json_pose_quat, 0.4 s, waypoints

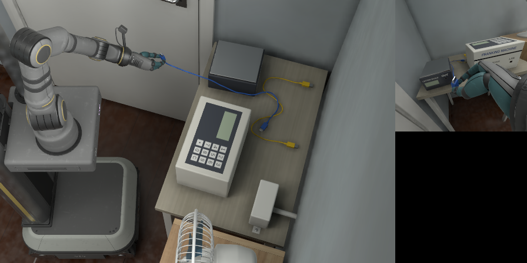R 387 244 150, 60 54 -59, 67 -74 0, 4, tips 14 28 105, 13 53 106, 6 38 52. Base. Camera 519 -780 1742, 0 43 -90, 100 0 0
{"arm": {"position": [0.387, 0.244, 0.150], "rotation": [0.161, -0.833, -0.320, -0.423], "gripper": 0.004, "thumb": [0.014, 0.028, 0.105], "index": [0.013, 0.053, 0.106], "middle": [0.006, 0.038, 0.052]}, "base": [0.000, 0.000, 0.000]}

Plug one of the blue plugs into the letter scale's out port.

{"arm": {"position": [0.367, 0.253, 0.143], "rotation": [0.160, -0.836, -0.312, -0.422], "gripper": 0.000, "thumb": [0.015, 0.037, 0.102], "index": [0.014, 0.043, 0.102], "middle": [0.006, 0.038, 0.053]}}
